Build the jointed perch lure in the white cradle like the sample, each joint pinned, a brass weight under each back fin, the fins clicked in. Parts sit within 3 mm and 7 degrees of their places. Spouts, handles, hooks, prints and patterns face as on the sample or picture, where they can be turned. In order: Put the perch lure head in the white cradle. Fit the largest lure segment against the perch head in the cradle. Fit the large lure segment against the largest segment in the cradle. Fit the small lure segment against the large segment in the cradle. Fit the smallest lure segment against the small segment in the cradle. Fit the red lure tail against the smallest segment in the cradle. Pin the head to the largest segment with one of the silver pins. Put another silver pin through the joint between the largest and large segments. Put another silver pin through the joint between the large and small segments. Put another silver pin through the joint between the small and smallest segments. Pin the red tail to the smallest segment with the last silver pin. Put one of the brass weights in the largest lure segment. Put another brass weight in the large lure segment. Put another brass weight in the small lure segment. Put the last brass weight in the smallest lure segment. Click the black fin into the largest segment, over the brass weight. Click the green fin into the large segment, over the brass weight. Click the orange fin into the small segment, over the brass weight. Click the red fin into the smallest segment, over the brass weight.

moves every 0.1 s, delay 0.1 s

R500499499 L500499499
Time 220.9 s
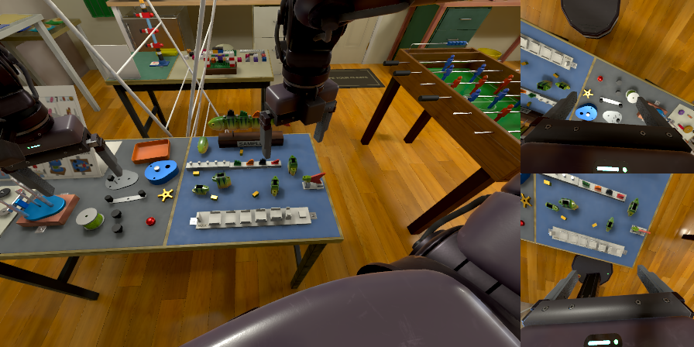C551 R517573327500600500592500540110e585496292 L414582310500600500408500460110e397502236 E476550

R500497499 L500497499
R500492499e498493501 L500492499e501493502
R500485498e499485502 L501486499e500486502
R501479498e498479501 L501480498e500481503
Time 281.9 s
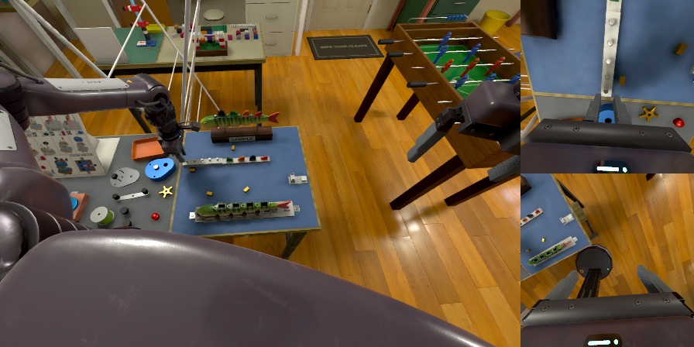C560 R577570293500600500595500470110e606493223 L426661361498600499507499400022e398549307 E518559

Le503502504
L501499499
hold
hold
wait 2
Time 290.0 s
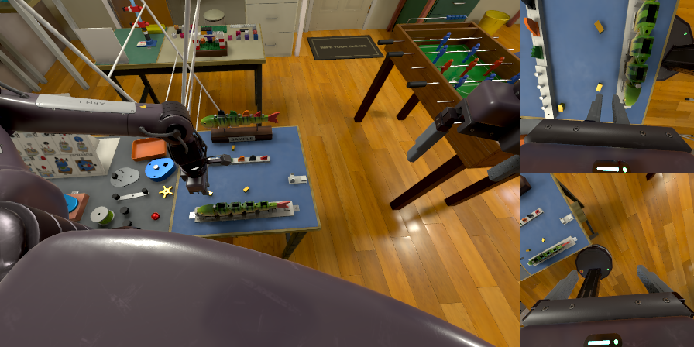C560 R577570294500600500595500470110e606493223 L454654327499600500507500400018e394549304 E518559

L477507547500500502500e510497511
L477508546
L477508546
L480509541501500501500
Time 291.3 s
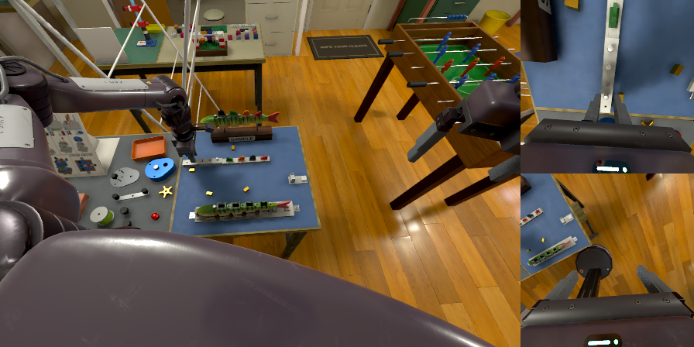C560 R577570293500600500595500470110e606493223 L436662362497600499507500400023e404551312 E518559

L502507500
L502508500
L501506499
L500503498
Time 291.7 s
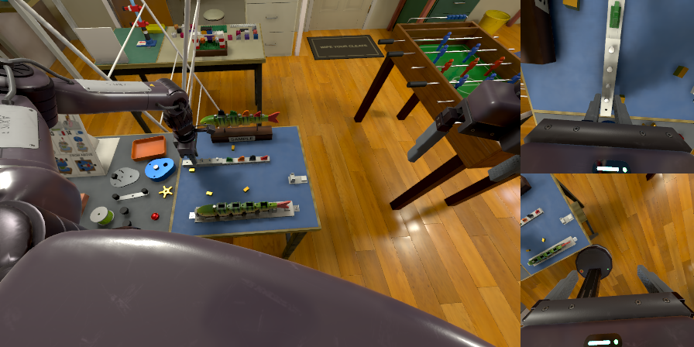C560 R577570293500600500595500470110e606493223 L437665363497600499507500400023e405552313 E518559

hold
hold
L500499499500500500484
hold
L501499499
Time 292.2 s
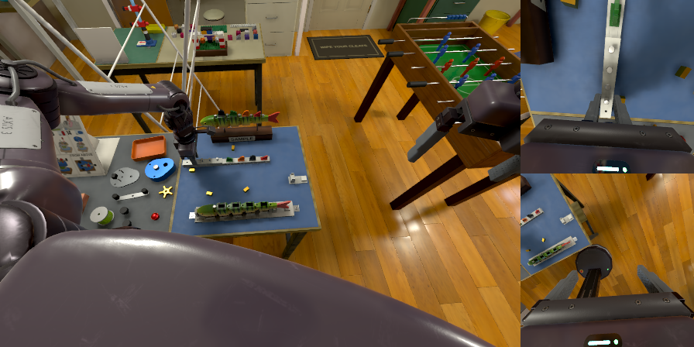C560 R577570293500600500595500470110e606493223 L436666363497600499507500400023e405553313 E518559

hold
hold
hold
L500499499501500500497
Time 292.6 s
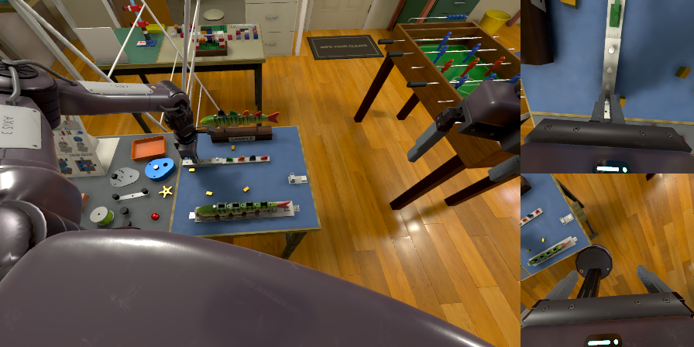C560 R577570293500600500595500470110e606493223 L437666363496600499507499400008e405553313 E518559

hold
L500499499500500500497
hold
hold
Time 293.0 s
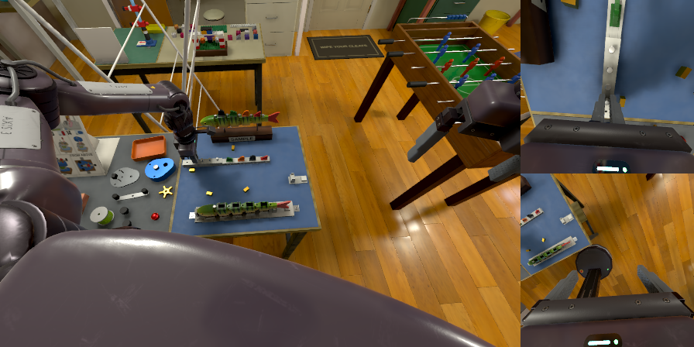C560 R577570293500600500595500470110e606493223 L437666363497600500507500400008e405553313 E518559

L500492498
L501483498
L502472497
L504466493
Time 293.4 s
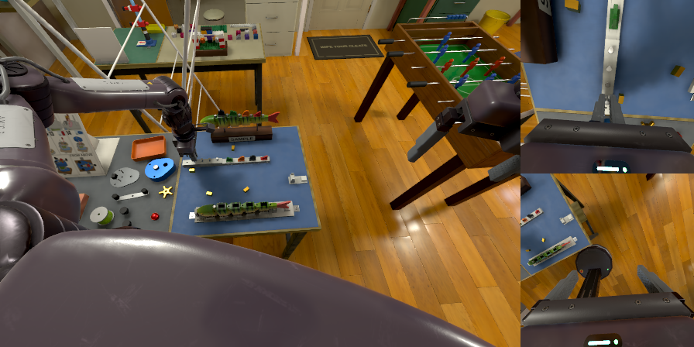C560 R577570293500600500595500470110e606493222 L437661362497600500507500400008e404551312 E518559

L513468481
L523475468e492490493
L528483462e495492496
L530488460500500499500
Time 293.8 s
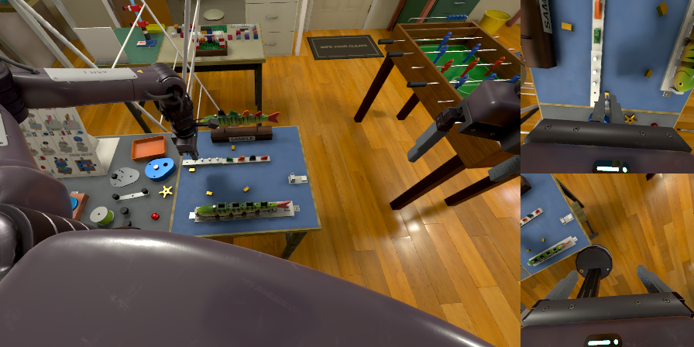C560 R577570293500600500595500470110e606493223 L444649353497600500507500400008e399546308 E518559

L530492459
L530494459
L530494459500500499500
L531495459
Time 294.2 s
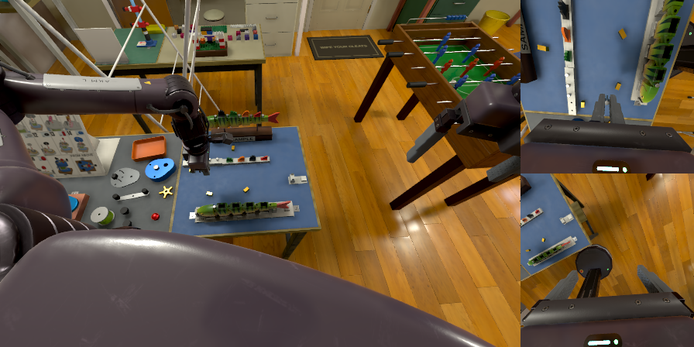C560 R577570294500600500595500470110e606493223 L457646335498600500507501400008e398546307 E518559

L530498459499500499500e515499512
L530500460499500499500
L526503464
L521506470500500499500
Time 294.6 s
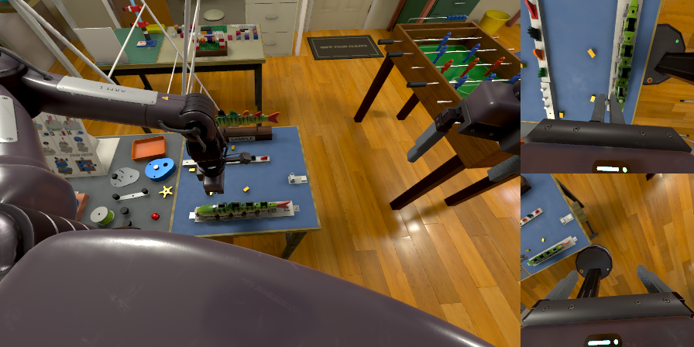C560 R577570294500600500595500470110e606493223 L470645318499600500507500400008e403546312 E518559

L513508481
L506508491
L501506497
L500503499
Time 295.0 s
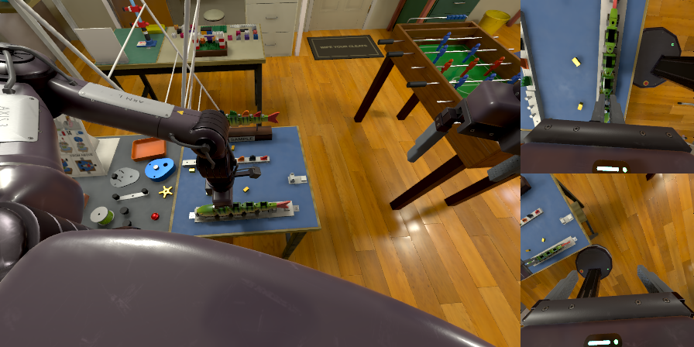C560 R577570294500600500595500470110e606493223 L475649311500600500507500400008e409549316 E518559

hold
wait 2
L500501500500500499500
L500502500
L500503500
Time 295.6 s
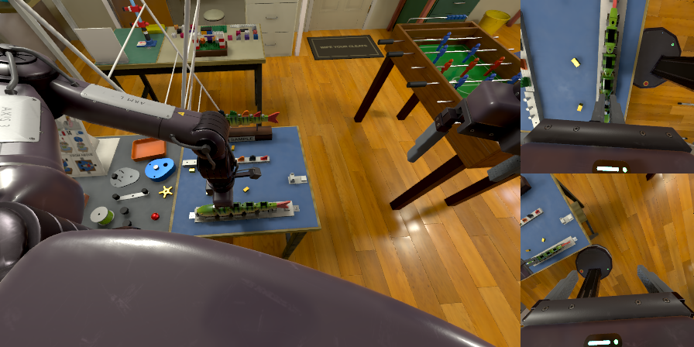C560 R577570294500600500595500470110e606493223 L475650311500600500507500400008e409549316 E518559

L500504499
L500505499
L500507499
L500508499
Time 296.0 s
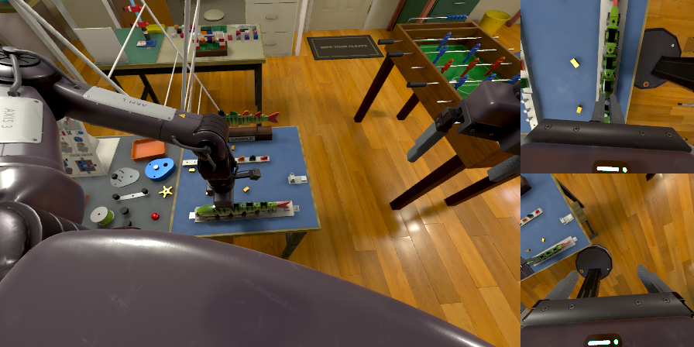C560 R577570294500600500595500470110e606493223 L476652312501600500507500400008e409550316 E518559

L500508499
L499507499
L499506499
hold
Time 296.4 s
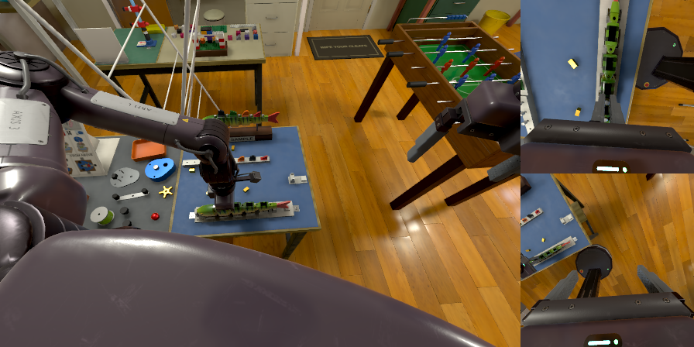C560 R577570294500600500595500470110e606493223 L475655311500600500507500400008e410552316 E518559

hold
hold
L500500499500500500510
hold
L500499499
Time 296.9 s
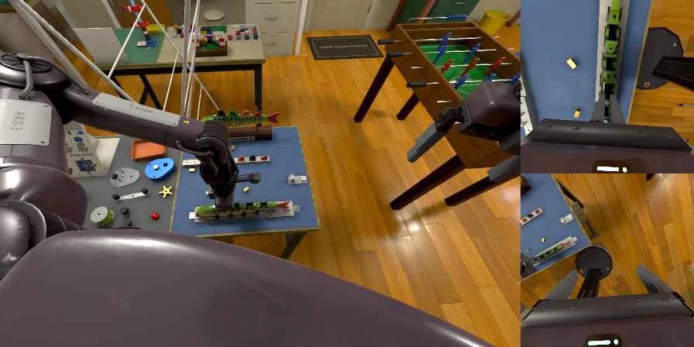C560 R577570294500600500595500470110e606493223 L475656312500600500507500400008e410553316 E518559

hold
hold
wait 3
L500493499
L498487502
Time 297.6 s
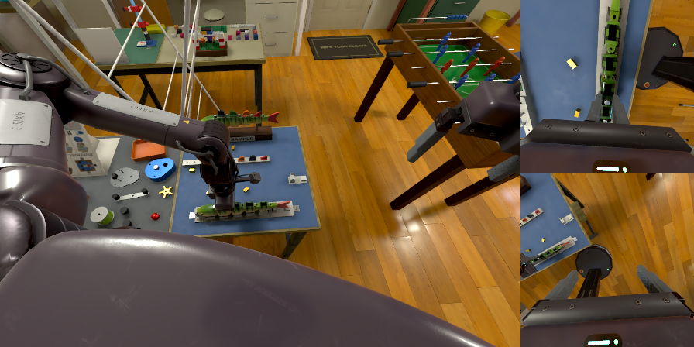C560 R577570294500600500595500470110e606493223 L475656312500600500507500400018e410552316 E518559

L491489514
L482495527500500501505
L477500536e488494492
L475504539e489495493
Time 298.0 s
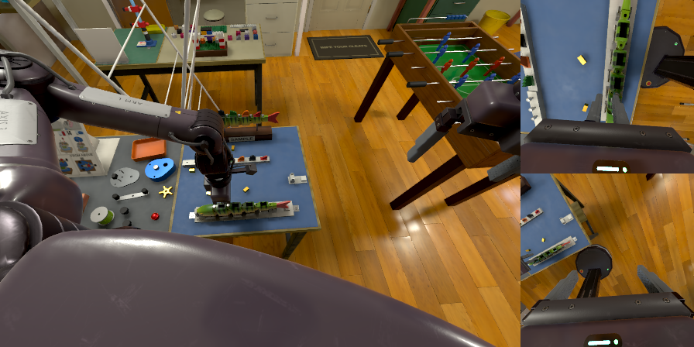C560 R577570294500600500595500470110e606493223 L472652318500600500507500400018e406550314 E518559

L474506540500500501500e493497496
L474507540
L475506540501500501500
L475507540
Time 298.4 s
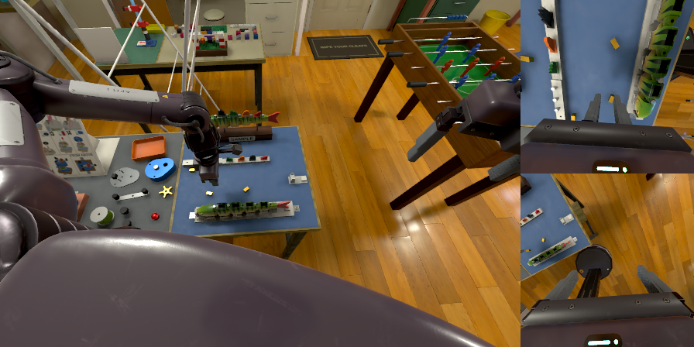C560 R577570294500600500595500470110e606493223 L461655336499600499507499400023e402548311 E518559

L475508540500500501500
L476508538500500502500
L479508533
L483508527
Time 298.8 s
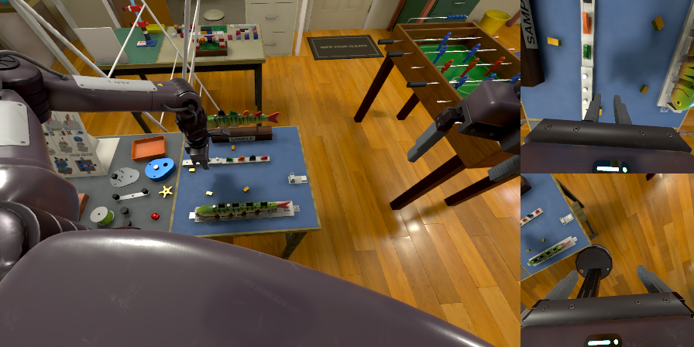C560 R577570294500600500595500470110e606493223 L449658354497600499507499400023e405549313 E518559

L488506517
L494505508
L498503503
L500501500
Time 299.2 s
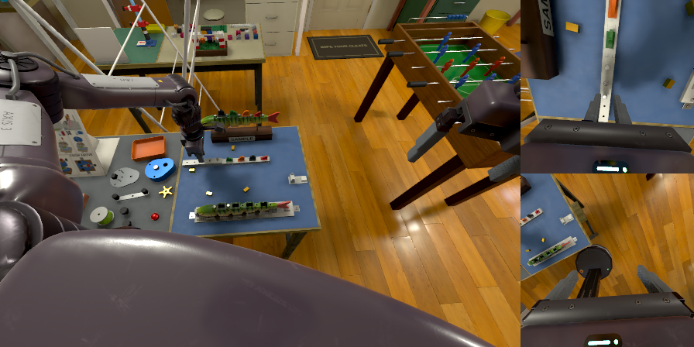C560 R577570293500600500595500470110e606493222 L444662362497600499507499400023e407551314 E518559

hold
hold
L500499499
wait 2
L500503499
